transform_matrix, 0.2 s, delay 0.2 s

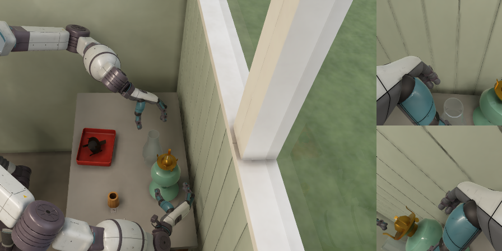R 834 -218 915, -21 95 -21, 98 22 -2, 96, tips 22 0 153, 30 116 155, 6 116 154. L 746 77 996, 18 -39 -90, -90 -44 0, 94, tips 21 0 153, 30 -115 155, 6 -115 155. Base. Camera 716 -1026 2292, 11 64 -76, 99 -5 10
right matrix: -0.029 0.976 -0.214 0.834 0.208 0.215 0.954 -0.218 0.978 -0.017 -0.210 0.915; gripper: 0.096; thumb: 0.022 0.000 0.153; index: 0.030 0.116 0.155; middle: 0.006 0.116 0.154
left matrix: 0.396 -0.899 0.185 0.746 -0.811 -0.437 -0.388 0.077 0.430 0.004 -0.903 0.996; gripper: 0.094; thumb: 0.021 0.000 0.153; index: 0.030 -0.115 0.155; middle: 0.006 -0.115 0.155
base: 0.000 0.000 0.000

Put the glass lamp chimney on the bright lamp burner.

right matrix: -0.029 0.976 -0.214 0.834 0.208 0.216 0.954 -0.218 0.978 -0.016 -0.209 0.915; thumb: 0.022 0.000 0.154
left matrix: 0.397 -0.899 0.186 0.746 -0.813 -0.438 -0.383 0.076 0.426 0.000 -0.905 0.992; thumb: 0.022 0.000 0.153
